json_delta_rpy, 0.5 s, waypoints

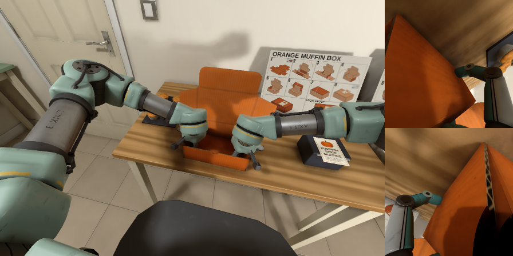R 544 -83 18, 48 -11 -87, 8 99 -8, 28, tips 0 -22 133, 19 11 133, -19 11 132. L 552 128 25, 52 12 -84, 3 99 16, 5, tips 0 20 132, 5 -2 132, -5 -2 132. Base. Head 14 44. Camera 102 20 519, 70 17 -69, 24 -97 0

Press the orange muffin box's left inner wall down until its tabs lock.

{"right": {"position": {"x": 0.9, "y": -1.3, "z": -11.2}, "rotation": {"roll": -0.4, "pitch": -2.8, "yaw": -0.3}, "grip": 0.19, "thumb": {"thumb_x": 0.0, "thumb_y": 3.6, "thumb_z": -1.3}, "index": {"index_x": 1.2, "index_y": 0.7, "index_z": 0.9}, "middle": {"middle_x": -0.1, "middle_y": 0.1, "middle_z": -0.1}}, "left": {"position": {"x": -0.8, "y": 0.4, "z": -25.6}, "rotation": {"roll": 0.1, "pitch": 0.4, "yaw": 0.1}, "grip": 0.00, "thumb": {"thumb_x": 0.0, "thumb_y": -6.0, "thumb_z": -2.6}, "index": {"index_x": -7.4, "index_y": 3.2, "index_z": -5.1}, "middle": {"middle_x": 7.6, "middle_y": 3.1, "middle_z": -5.1}}}
